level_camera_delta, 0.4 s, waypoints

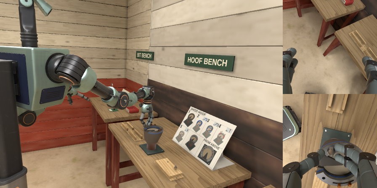R 55 496 1242, 0 100 0, 76 0 65, 18, tips 0 -18 145, 12 17 147, -12 17 146. L -456 395 1395, 33 75 58, 95 -25 -21, 126, tips 0 75 145, 12 -74 147, -12 -74 147. Base. Camera 675, 1 22 97, 100 -4 0

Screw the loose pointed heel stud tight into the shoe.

R502499500500398500499t500501500i500500500m500501500 L500500500500500500499t500500500i500501500m500501500 B500500500
